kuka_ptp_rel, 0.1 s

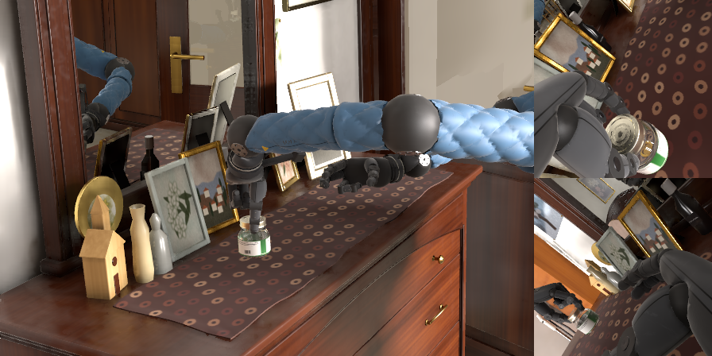R joints 75 23 -91 89 -88 -8 -113, 546 123 112, -21 98 -3, 98 21 0, 81, tips 17 -2 124, 28 95 125, 6 95 125, -13 40 67. L joints -52 122 44 72 141 -54 -55, 589 426 115, 1 0 -100, -67 74 0, 22, tips 14 -25 122, 27 -82 123, 6 -44 64, -13 -42 57. Torso joints 345. Camera -296 1724 688, 52 -80 -30, -84 -53 -5

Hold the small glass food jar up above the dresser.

R: PTP_REL {A1 0.24, A2 -2.75, A3 -0.25, A4 -2.32, A5 -1.95, A6 0.10, A7 2.13}
R: GRIP(81.1)
L: PTP_REL {A1 0.90, A2 0.13, A3 0.78, A4 1.82, A5 0.13, A6 -1.92, A7 -1.29}
L: GRIP(6.7)
